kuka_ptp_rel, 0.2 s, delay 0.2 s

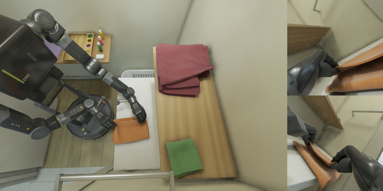R joints 16 7 -67 74 -72 -79 108, 462 -44 48, 73 -20 -65, 60 -24 76, 0, tips 15 40 126, 21 55 126, 4 50 126, -12 48 122, -28 49 109. L joints 31 2 -16 36 130 -37 -127, 619 48 48, 59 -49 -64, -49 41 -76, 0, tips 15 -39 126, 22 -52 126, 3 -51 126, -13 -47 122, -27 -49 109. Torso joints 384. Base. Camera 692 -132 987, -13 37 -92, 92 38 3

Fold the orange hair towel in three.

R: PTP_REL {A1 -0.19, A2 -1.01, A3 -0.45, A4 -1.52, A5 -0.85, A6 -0.51, A7 0.93}
L: PTP_REL {A1 -0.70, A2 0.43, A3 0.42, A4 0.37, A5 0.16, A6 -0.76, A7 -0.22}
